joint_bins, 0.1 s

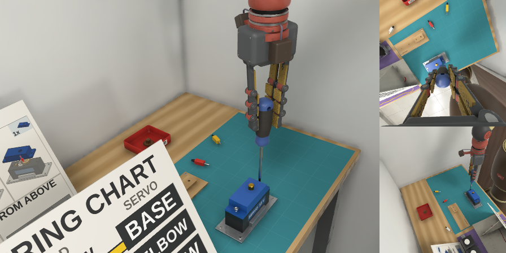R joints 2 1 35 107 1 38 -153, 484 -16 220, -1 1 -100, -50 -87 0, 31. Torso joints 269. Camera 238 565 613, 49 -68 -55, -83 -56 -5

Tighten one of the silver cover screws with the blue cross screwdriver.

128 128 128 128 128 128 128 42 128
